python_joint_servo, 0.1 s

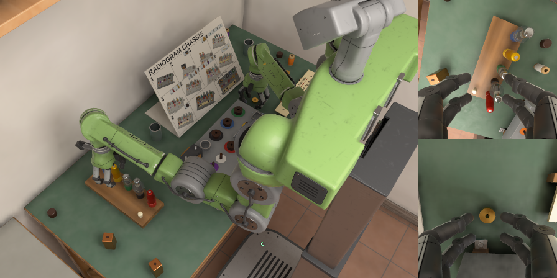R joints 27 -19 62 49 143 113 -69, 432 -374 23, 0 0 -100, -100 -8 0, 40, tips 19 -28 146, 18 28 146, -18 28 146, -18 -28 146. L joints 10 1 75 32 128 137 -133, 551 281 185, 0 0 -100, 33 -94 0, 50, tips 18 33 147, 18 -33 147, -18 -33 147, -18 33 147. Torso joints 809. Base. Camera -115 659 1341, 35 -47 -81, -79 -61 1
right.servo_j([0.465, -0.337, 1.090, 0.861, 2.494, 1.972, -1.196])
right.gripper.move(0.040)
right.move_thumb(0.019, -0.028, 0.146)
right.move_index(0.018, 0.028, 0.146)
right.move_middle(-0.018, 0.028, 0.146)
right.move_ring(-0.018, -0.028, 0.146)
left.servo_j([0.178, 0.016, 1.306, 0.553, 2.241, 2.393, -2.315])
left.gripper.move(0.050)
left.move_thumb(0.018, 0.033, 0.147)
left.move_index(0.018, -0.033, 0.147)
left.move_middle(-0.018, -0.033, 0.147)
left.move_ring(-0.018, 0.033, 0.147)
torso.move(0.809)
base.move(0.000, 0.000, 0.000)

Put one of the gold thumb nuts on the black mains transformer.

right.servo_j([0.466, -0.331, 1.071, 0.860, 2.505, 1.950, -1.185])
right.gripper.move(0.016)
right.move_thumb(0.019, -0.021, 0.144)
right.move_index(0.018, 0.018, 0.143)
right.move_middle(-0.018, 0.018, 0.143)
right.move_ring(-0.018, -0.018, 0.143)
left.move_thumb(0.018, 0.034, 0.146)
